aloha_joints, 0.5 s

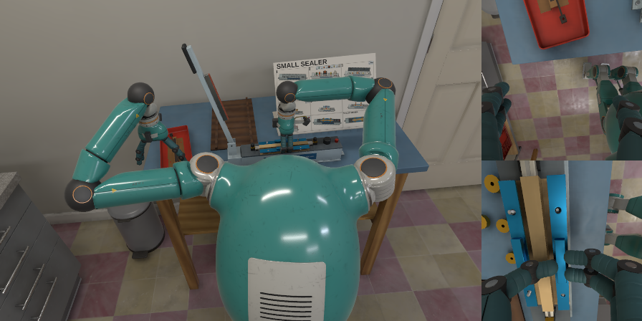R joints 130 45 -69 118 107 -92 -86, 365 8 79, 3 3 -100, -99 -16 -3, 6, tips 0 -13 130, 12 10 131, -12 10 131. L joints 127 146 -55 136 -45 116 -60, 183 404 173, 0 0 -100, 0 -100 0, 126, tips 0 75 145, 12 -74 147, -12 -74 147. Torso joints 352. Base. Camera -548 11 826, 74 13 -66, 11 -99 -8
[2.225, 2.554, -0.953, 2.381, -0.781, 2.022, -1.044, 1.00, 0.000, 0.075, 0.145, 0.012, -0.074, 0.147, -0.012, -0.074, 0.147, 2.262, 0.780, -1.196, 2.053, 1.867, -1.612, -1.500, 0.05, 0.000, -0.013, 0.130, 0.012, 0.010, 0.131, -0.012, 0.010, 0.131, 0.352, 0.000, 0.000, 0.000]

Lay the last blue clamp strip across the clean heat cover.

[2.225, 2.554, -0.953, 2.381, -0.781, 2.021, -1.044, 1.00, 0.000, 0.075, 0.145, 0.012, -0.074, 0.147, -0.012, -0.074, 0.147, 2.249, 0.777, -1.203, 2.061, 1.850, -1.604, -1.495, 0.02, 0.000, -0.012, 0.130, 0.012, 0.010, 0.131, -0.012, 0.009, 0.131, 0.352, 0.000, 0.000, 0.000]
